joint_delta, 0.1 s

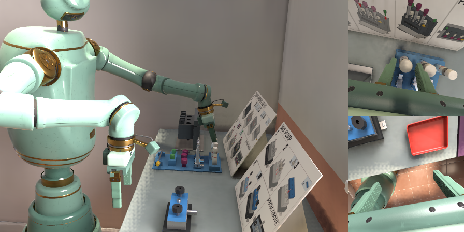R joints 37 84 -41 116 113 -101 61, 367 -435 955, 0 0 -100, 0 -100 0, 110. L joints 65 27 -64 71 77 -91 66, 622 203 880, 30 0 -95, 0 -100 0, 40. Torso joints 351. Base. Camera 562 -1246 1404, -8 96 -28, 100 9 2

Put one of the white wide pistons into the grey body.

R500500500500500501500500 L493494499485487518488500 B500500500
